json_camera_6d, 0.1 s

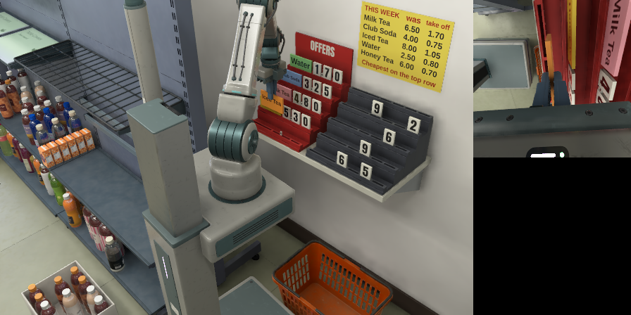R 129 -227 1755, 8 81 58, 74 -44 51, 5. Base. Camera 1016, -7 -81 -58
{"arm": {"position": [0.129, -0.227, 1.755], "rotation": [-0.670, -0.389, 0.632, 0.738, -0.436, 0.515], "gripper": 0.005}, "base": [0.000, 0.000, 0.000]}

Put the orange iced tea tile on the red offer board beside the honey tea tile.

{"arm": {"position": [0.093, -0.214, 1.787], "rotation": [-0.670, -0.392, 0.630, 0.738, -0.436, 0.514], "gripper": 0.000}, "base": [0.000, 0.000, 0.000]}
